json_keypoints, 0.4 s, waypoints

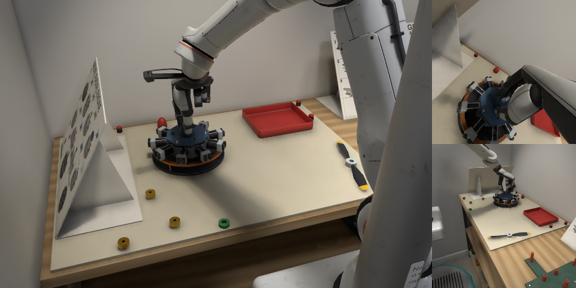R 698 179 113, 2 -2 -100, 100 -7 3, 29, tips 22 39 176, 33 90 178, 8 90 178, -14 61 80, -31 60 72. Base. Camera -248 370 628, 82 -24 -52, -29 -96 -2
{"arm": {"points": [695.5, 180.7, 233.1, 673.9, 180.2, 112.5, 723.0, 176.9, 113.8], "thumb": [21.6, 39.3, 176.3], "index": [33.2, 89.6, 178.0], "middle": [8.4, 90.0, 177.7], "ring": [-14.4, 61.0, 79.5], "little": [-31.4, 59.8, 72.1]}, "base": [0.0, 0.0, 0.000]}

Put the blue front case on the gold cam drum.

{"arm": {"points": [695.8, 181.1, 226.4, 681.7, 180.1, 106.0, 716.0, 177.8, 106.9], "thumb": [23.5, 62.4, 169.2], "index": [31.2, 74.6, 173.0], "middle": [8.1, 80.9, 174.4], "ring": [-14.6, 61.5, 79.3], "little": [-30.9, 59.7, 72.1]}}
